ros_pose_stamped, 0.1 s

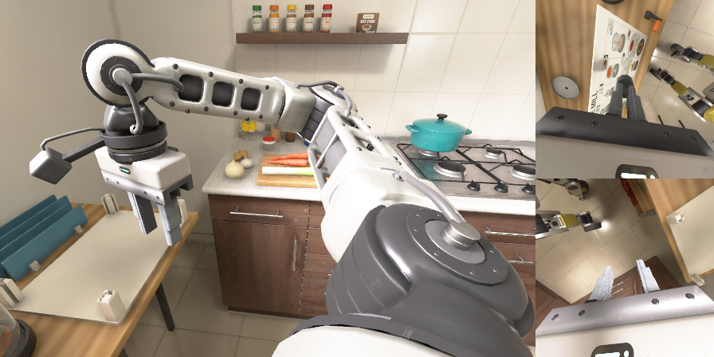R 349 -252 1137, 0 0 -100, 100 0 0, 41. L 520 160 1130, 0 0 -100, -92 -38 0, 9. Base. Head -62 29. Camera 83 -80 1375, 41 -77 -49, -88 -47 0
right_pose: {position: {x: 0.3486, y: -0.2518, z: 1.1370}, orientation: {x: -0.707, y: -0.707, z: -0.002, w: 0.001}}
right_gripper: {position: 0.0409}
left_pose: {position: {x: 0.5202, y: 0.1605, z: 1.1300}, orientation: {x: 0.832, y: -0.555, z: -0.001, w: 0.001}}
left_gripper: {position: 0.0090}
base: {forward: 0.0000, left: 0.0000, turn_left: 0.000}
head: {pan: -1.083, tilt: 0.510}

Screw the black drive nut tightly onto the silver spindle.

right_pose: {position: {x: 0.3482, y: -0.2519, z: 1.1371}, orientation: {x: -0.707, y: -0.707, z: -0.001, w: 0.001}}
left_pose: {position: {x: 0.5196, y: 0.1607, z: 1.1303}, orientation: {x: 0.832, y: -0.555, z: 0.001, w: 0.001}}
left_gripper: {position: 0.0000}
base: {forward: 0.0316, left: -0.0013, turn_left: -0.084}
